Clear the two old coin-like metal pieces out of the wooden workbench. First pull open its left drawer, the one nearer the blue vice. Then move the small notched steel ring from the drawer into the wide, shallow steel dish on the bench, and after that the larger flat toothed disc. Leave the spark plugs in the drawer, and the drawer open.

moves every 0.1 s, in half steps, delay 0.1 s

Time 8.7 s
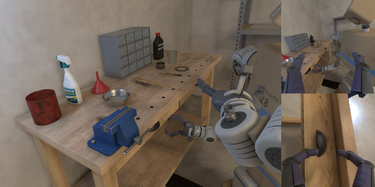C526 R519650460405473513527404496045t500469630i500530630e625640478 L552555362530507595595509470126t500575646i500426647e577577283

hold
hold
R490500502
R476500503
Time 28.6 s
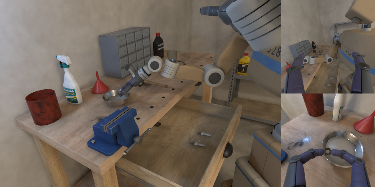C526 R459606474423563510514502599016t500483630i500515631e571583463 L551511362530507595595509470126t500575646i500426647e579530283

R465506556502506498500
R476504539502504498500
R487502527
R497500512i500495498
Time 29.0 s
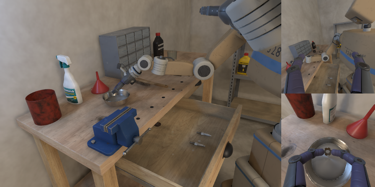C526 R452607483424564512517501599016t500483630i500515631e564577466 L551511362530507595595509470126t500575646i500426647e579530283

Rt500503498i500496498
hold
R502496500500502500500
hold
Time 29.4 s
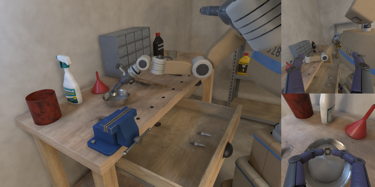C526 R452607484424564513517501599016t500483630i500515631e564577466 L551511362530507595595509470126t500575646i500426647e579530283

hold
R498504500
R490512498
R482524499502498500500
